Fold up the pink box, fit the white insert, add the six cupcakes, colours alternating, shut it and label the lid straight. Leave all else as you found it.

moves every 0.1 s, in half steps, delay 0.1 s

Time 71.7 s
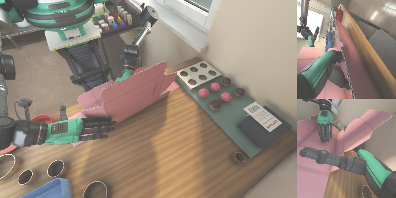C554 R443614299523597508590475536096t620501549i526641601m504655600r482645598l462623585e360580347 L470632352530585457578504563086t514504624i520403625m504404625r487403622l473404607e497589467

R455524576503490502500i505501498
R455534573i505501499 Lt510490501
R478524538502498501500i505500500 Lt506494501i506500500
R512498479i505499500 Lt502493501i502503500m500502500
R532480438 Lt501488502i501507501m500503500
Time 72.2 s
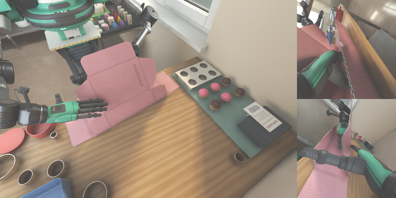C554 R433618316522597510587476543096t620501549i530642599m504655600r482645598l462623585e344593353 L470632352530585457578504563085t514503624i520403626m504404625r487403622l473404607e497589467

R529478427502502501500i504500499 Lt502486502m500503500
R512488428499504502500i504501498 Lt504489501i504506501m500501500
R493496426499508502500i505501498 Lt505491501i504505501
R474502429500508500500i505501498 Lt506493501i504504501
R455504434500508500500i504501498 Lt506494501i504503501m500499500
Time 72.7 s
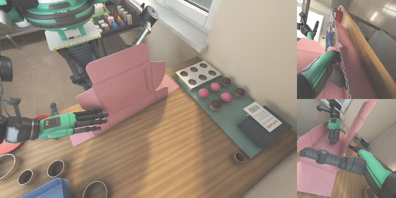C554 R436613300521597510588476541096t620501549i536638603m504655600r482645598l462623585e356581347 L470632353529585457578505562083t509503624i516404625m504406625r487403622l473404607e497589468

R439506446i504500499 Lt506495501i505502501
R424508455i504500499 Lt506496501m500498500
R435508469 Lt506497501i505501501
R467508485
Ri501500499 Lt506498501
